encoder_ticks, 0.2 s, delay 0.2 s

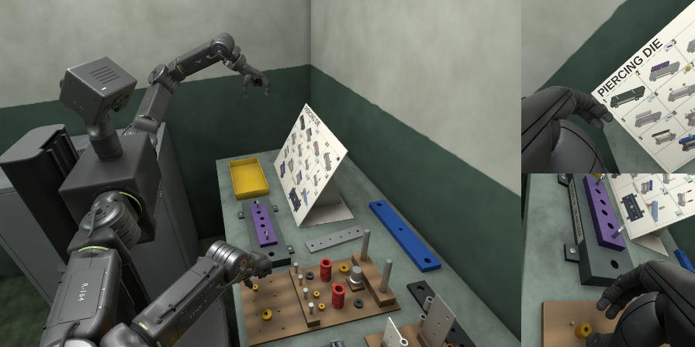R joints 98 93 -108 139 86 -47 -6, 359 -249 45, 0 0 -100, 65 76 0, 22, tips 13 22 105, 20 57 105, 5 56 105, -8 34 56, -18 33 50. L joints 150 62 -121 98 -81 79 -148, 500 328 334, 0 0 -100, -100 0 0, 65, tips 13 0 104, 20 -78 105, 5 -78 105, -8 -34 56, -18 -33 50. Torso joints 610. Base. Camera 337 -745 680, 11 83 -54, 98 -19 -9
3167,3109,823,3625,3025,1511,1985,22,13,22,105,20,57,105,5,56,105,-8,34,56,-18,33,50,3758,2756,674,3168,1130,2945,368,65,13,0,104,20,-78,105,5,-78,105,-8,-34,56,-18,-33,50,610,0,0,2048

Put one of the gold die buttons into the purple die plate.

3124,3099,793,3613,2972,1566,1989,16,13,26,105,20,53,105,5,52,105,-9,34,56,-18,33,50,3758,2756,674,3168,1130,2945,368,65,13,0,104,20,-79,105,5,-78,105,-9,-34,55,-17,-33,49,610,0,0,2048
